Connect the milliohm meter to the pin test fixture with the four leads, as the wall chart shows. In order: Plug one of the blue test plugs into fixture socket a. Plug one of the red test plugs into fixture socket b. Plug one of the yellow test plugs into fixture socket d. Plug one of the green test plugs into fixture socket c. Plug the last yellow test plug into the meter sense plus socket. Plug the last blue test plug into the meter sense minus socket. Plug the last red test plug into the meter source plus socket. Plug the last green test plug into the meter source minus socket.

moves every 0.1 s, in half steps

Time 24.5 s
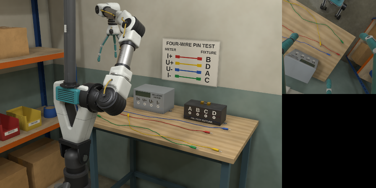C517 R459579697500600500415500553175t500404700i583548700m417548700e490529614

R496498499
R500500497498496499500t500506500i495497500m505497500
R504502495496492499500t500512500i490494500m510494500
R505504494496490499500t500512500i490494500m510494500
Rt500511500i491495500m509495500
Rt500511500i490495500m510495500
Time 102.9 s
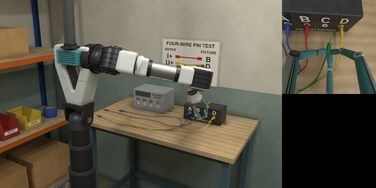C517 R593665668535588532552510415005t500486699i507504699m498504696e563576558

R517524531501452498500t500524491i475482486m519481488
R512518517503458500500
R507510508503468500500t500523491i477483487m518482489
R502504501503480500500
hold
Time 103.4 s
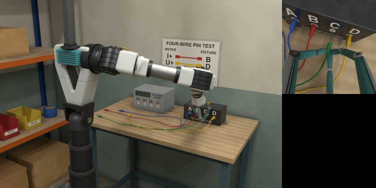C517 R595669671527588540571510430005t500486699i507504699m498504696e562578558

hold
hold
hold
Rm517481488
R498496506
R502494514497502500500
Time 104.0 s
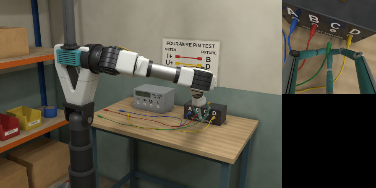C517 R595669672526587541572510431005t500486699i507504699m498504696e562578558

R506494522496504502500
R509494525
R510496523
R510496520
R508496519
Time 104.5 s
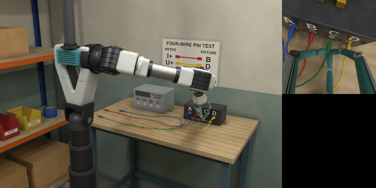C517 R598668676526588539570510429005t500486699i507504699m498504696e563579563

R506496518
R508494516
R508494516i478483488m518481489
R508494516t500527489i475481485m522479486
R508494519t500530488i472479483m525477484
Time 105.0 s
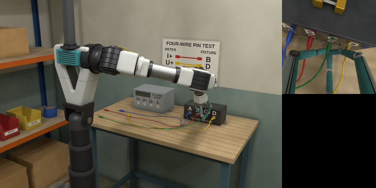C517 R599668679526589538570510429004t500486699i506504698m497504696e562580567

R506494518t500533486i469477480m529475480
R508492519t500532486
R508492519i470477481
R510492520
R506494518501502498500
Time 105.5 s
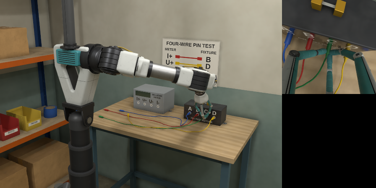C517 R600668680526589538570509429004t500486699i505504698m497504696e562580569

hold
R503494512
R499494507i466479479m532480481
R497496500
R495496496
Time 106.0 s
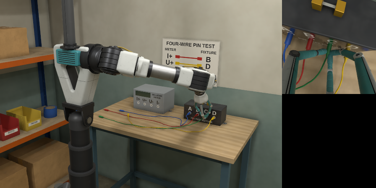C517 R600668680526589538570509429004t500487698i505505698m497505696e562580569

R495496494
Ri465477478m530478482
hold
Rt500524491i473482484m521483488
Rt500522492i475484486m519484490
hold
Rt500517494i481488490m515488493
R496496499t500506498i493496497m505496498
Rt500499500i500501500m499500500
R497494500i501501500m499501500
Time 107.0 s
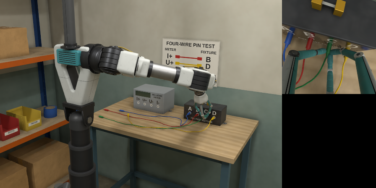C517 R600668680527588538570509429008t500484699i507506699m497506697e562580568

Rt500499500m498501500
R497494500t500499500i501501500m498501500
Rt500495500i506503500m492503501
Rt500494500i509504500m489503501
Rt500496500m490503501
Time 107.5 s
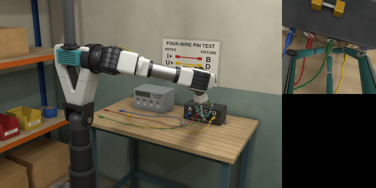C517 R600668680527588538570509429024t500478699i515509699m487509698e562580568

Rt500500501m494501501
Rt500502500
R496492499i501500500m499500501
R495488496m499500501
R492476491500498500500
R488462486500496500500
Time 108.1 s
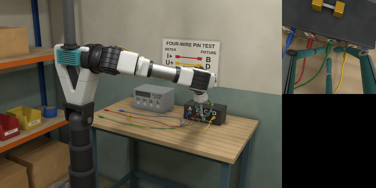C517 R600667680527588538570509429027t500480699i517510699m482510700e562580567

R479450481500492500500
R465444480500488500500
R444450484500484500500
R418460497500482500500
R396472513500482500500
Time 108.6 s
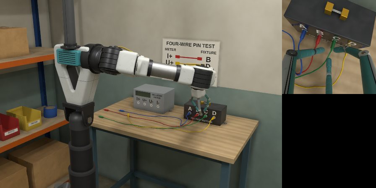C517 R592657677524588541576509435028t500480699i517510699m482510700e563576560

R377484528500482500500e501496511
R366492538500482500500e502498527
R361496541499482502500e500504538
R360498543499482502500
R362498544499482502500
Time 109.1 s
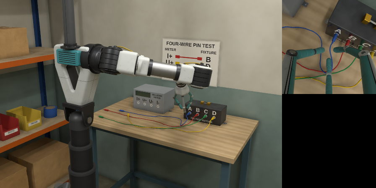C517 R566656684518588543583510445028t500480699i517510699m482510700e563576566

R362498544500482500500
R360498546500482500500
R360498546500482500500
R360498546500482500500
R362498544500482500500e485512577
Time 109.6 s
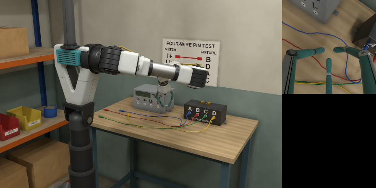C517 R538656694513588545589510456028t500480699i517510699m482510700e561580580

R363498545500482500500e481516579
R362498544500482500500e475514587
R362504544500482500500
R362512544500482500500
R363522545500482500500
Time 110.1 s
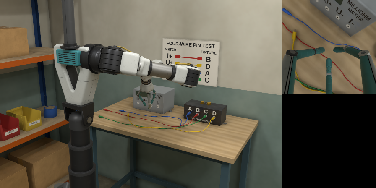C517 R510657703507588546594509468028t500480699i517510699m482510700e556583598

R364532544500484500500
R367540544500484500500
R378544539502482501500
R399544533502482501500
R426536523502484501500
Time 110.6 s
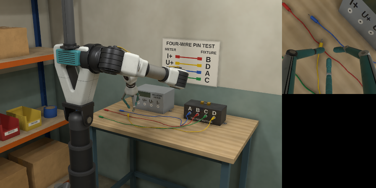C517 R484665712501589546597510480028t500480699i517510699m482510700e545591616

R455526513500486500500
R478514506
hold
hold
hold
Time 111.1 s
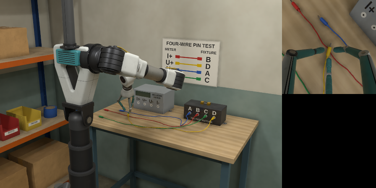C517 R478669714498589546598510486028t500480699i517510699m482510700e542593618

R498508499507498501500
R501518496513496500500
R503528492517496501500
R505530494520496500500
R505530494520496500500
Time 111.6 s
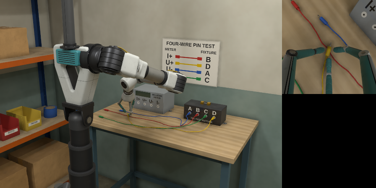C517 R479673714497584554599511489027t500480699i517510699m482510700e544596614

R502530494520496500500
R501530496
R498530496t500502500i498499500m503499500
R498526499t500504500i497498500m505497500
R497522500t500504500i497498500m504498500
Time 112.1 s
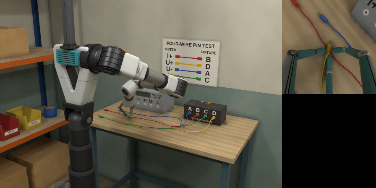C517 R480678714496580560599512491018t500483699i515509699m491507698e545600609

R497516500t500504500i497498500m501498501
R497514500t500504500i497498500m499499502
Rt500499500i497498500m494501502
Ri497498501m492502503
Ri497498500
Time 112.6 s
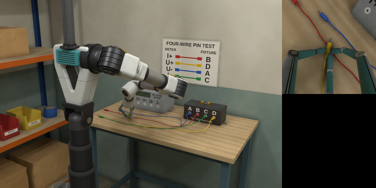C517 R480679713496580560599512491011t500482700i511506700m497505696e544601609

Ri496498500
Ri495497500
hold
Ri499500500m492501504
Rt500512496i486492493m506493498
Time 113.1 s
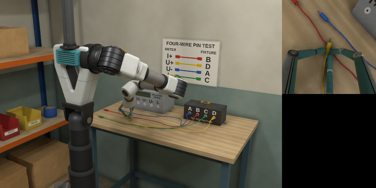C517 R480679713496580560599512491008t500482700i508504700m497505696e544601609

Rt500524491i472484485m519486491
Rt500531487i463478477m529480483
Rm528481483
Ri463479477
R497500500
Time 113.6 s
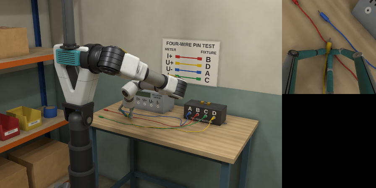C517 R479680714495579560599512491004t500486698i506504699m499504695e544601609

R497494500
R499482502500504500500
R502464504497508500500e507480508
R505444509497516500500t500520493i472483484m519485489
R512432517494522501500t500518494i474484486m517486491
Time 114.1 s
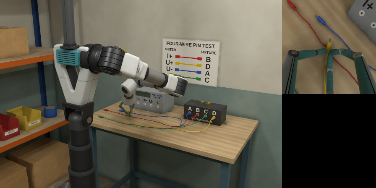C517 R480674714498580560598513486004t500486698i506504699m499504696e545599610

R520428523493528502500
R531430532493532502500
R537442537492534501500
R541458542492534501500
R540476544492534501500
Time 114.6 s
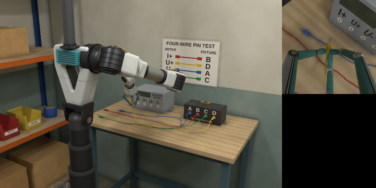C517 R488663721510583554592513464004t500486698i506504699m499504696e543594617

R542494543494534501500
R538508542494534501500
R534518541494532501500
R526524535493532499500
R516526528493532502500
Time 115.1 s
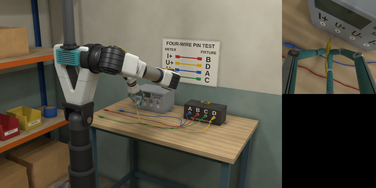C517 R497666729521586546581511443004t500486698i506504699m499504696e537595624

R510522520494530501500
R505514514494526501500
R501508508497518500500
hold
Ri473484485
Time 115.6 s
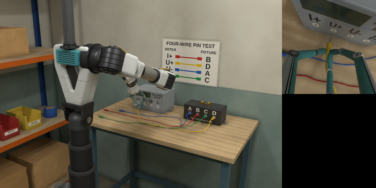C517 R498669731526588540572510431004t500486698i506504699m499504696e531596630

hold
hold
R501496508498506499500
R505494516497510500500
R509494525496512502500
R510496526
